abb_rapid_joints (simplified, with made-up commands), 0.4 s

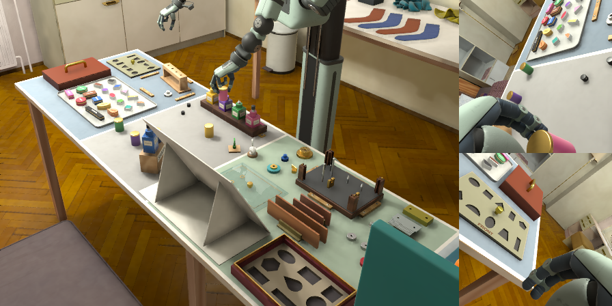R joints 145 50 -24 103 -13 8 -51, 473 -486 116, 9 -2 -100, 99 -8 9, 24, tips 12 21 105, 20 57 106, 5 58 106, -8 34 55. L joints 135 15 -16 110 -23 7 -35, 523 293 147, 1 1 -100, -96 28 -1, 26, tips 13 -20 104, 20 -58 105, 5 -59 105, -9 -35 48. Torso joints 743. Base. Camera 1173 1754 942, -35 -75 -56, -91 42 0
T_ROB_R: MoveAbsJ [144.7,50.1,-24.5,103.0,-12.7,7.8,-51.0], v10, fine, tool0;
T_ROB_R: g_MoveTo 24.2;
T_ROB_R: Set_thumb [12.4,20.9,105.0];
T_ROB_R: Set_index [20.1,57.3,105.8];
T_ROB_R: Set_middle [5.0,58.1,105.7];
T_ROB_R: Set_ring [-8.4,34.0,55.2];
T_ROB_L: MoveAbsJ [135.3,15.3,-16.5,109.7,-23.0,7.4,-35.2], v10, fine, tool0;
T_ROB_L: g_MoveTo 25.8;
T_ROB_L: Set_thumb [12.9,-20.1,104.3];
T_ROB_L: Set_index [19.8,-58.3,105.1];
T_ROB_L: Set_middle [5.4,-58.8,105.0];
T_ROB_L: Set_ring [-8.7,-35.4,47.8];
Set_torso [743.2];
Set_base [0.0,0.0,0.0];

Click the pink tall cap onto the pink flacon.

T_ROB_R: MoveAbsJ [144.5,50.1,-24.3,102.9,-12.7,7.8,-51.0], v10, fine, tool0;
T_ROB_R: g_MoveTo 24.6;
T_ROB_R: Set_thumb [12.5,20.7,105.0];
T_ROB_R: Set_middle [4.9,58.5,105.7];
T_ROB_R: Set_ring [-8.4,33.8,54.9];
T_ROB_L: MoveAbsJ [144.7,22.7,-30.1,118.8,-28.8,5.4,-48.5], v300, fine, tool0;
T_ROB_L: g_MoveTo 11.3;
T_ROB_L: Set_thumb [14.0,-39.1,98.6];
T_ROB_L: Set_index [18.6,-49.1,103.0];
T_ROB_L: Set_middle [5.1,-48.2,101.3];
T_ROB_L: Set_ring [-8.6,-35.6,47.3];
Set_base [0.0,0.1,0.0];
